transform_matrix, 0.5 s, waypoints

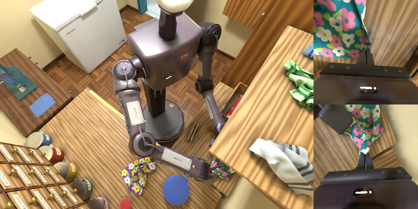R 627 -62 916, 21 33 -92, 98 -8 20, 3. L 546 76 853, 1 1 -100, -88 -48 -2, 3. Base. Camera 479 -291 1879, -37 19 -91, 52 85 -4
right matrix: 0.007 0.977 0.215 0.627 0.941 -0.078 0.329 -0.062 0.338 0.200 -0.920 0.916; gripper: 0.003
left matrix: 0.476 -0.879 0.011 0.546 -0.879 -0.476 0.012 0.076 -0.005 -0.015 -1.000 0.853; gripper: 0.003
base: 0.000 0.000 0.000

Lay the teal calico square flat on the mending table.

right matrix: -0.112 0.876 0.469 0.559 0.972 -0.002 0.236 -0.104 0.207 0.482 -0.851 0.987; gripper: 0.004
left matrix: 0.172 -0.877 0.449 0.548 -0.982 -0.189 0.007 0.084 0.079 -0.442 -0.893 0.971
